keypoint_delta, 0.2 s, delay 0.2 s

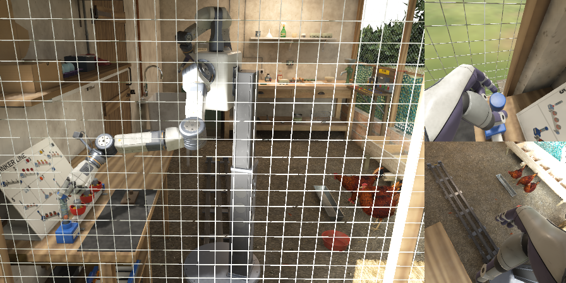R -141 221 2012, -34 92 19, 82 18 55, 96, tips 15 -12 123, 21 106 124, 4 106 125, -13 107 122, -28 104 102. L -518 535 1062, -64 77 -2, -2 0 100, 23, tips 15 -20 124, 14 -73 125, 7 -43 68, -10 -41 59, -22 -40 54. Base. Camera 1571, 0 31 95, 100 -1 0

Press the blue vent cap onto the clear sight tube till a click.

L486474503524521498529521490t500500500i500500500m499499505r500502505l501501504
